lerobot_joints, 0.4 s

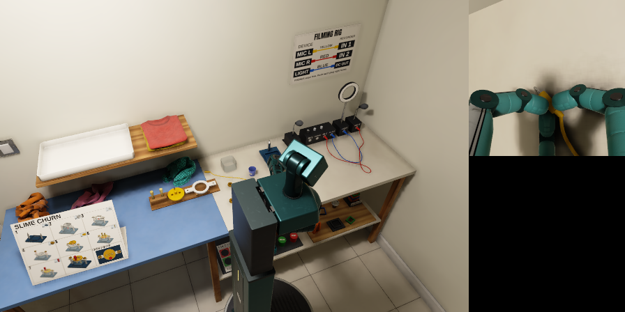R joints -75 51 39 -77 -106 -86, 390 429 808, 52 -31 -80, -68 42 -60, 9, tips 0 -7 134, 14 8 136, -13 7 136. Torso joints 537. Base. Camera -379 -639 2196, 22 70 -68, 95 -33 -2
{"j1.pos": -74.9, "j2.pos": 51.1, "j3.pos": 39.1, "j4.pos": -76.5, "j5.pos": -105.7, "j6.pos": -86.3, "grip.pos": 6, "thumb_x.pos": 0.0, "thumb_y.pos": -7.3, "thumb_z.pos": 134.4, "index_x.pos": 13.5, "index_y.pos": 7.8, "index_z.pos": 135.6, "middle_x.pos": -12.9, "middle_y.pos": 7.4, "middle_z.pos": 136.2, "t1.pos": 536.9, "forward.pos": 0.0, "left.pos": 0.0, "turn_left.pos": 0.0}

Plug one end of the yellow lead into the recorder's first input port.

{"j1.pos": -74.0, "j2.pos": 47.7, "j3.pos": 55.3, "j4.pos": -80.7, "j5.pos": -106.0, "j6.pos": -100.2, "grip.pos": 0, "thumb_x.pos": 0.0, "thumb_y.pos": -7.7, "thumb_z.pos": 134.9, "index_x.pos": 9.5, "index_y.pos": 5.8, "index_z.pos": 133.4, "middle_x.pos": -8.3, "middle_y.pos": 4.7, "middle_z.pos": 133.1, "t1.pos": 536.8, "forward.pos": 0.0, "left.pos": 0.0, "turn_left.pos": 0.0}
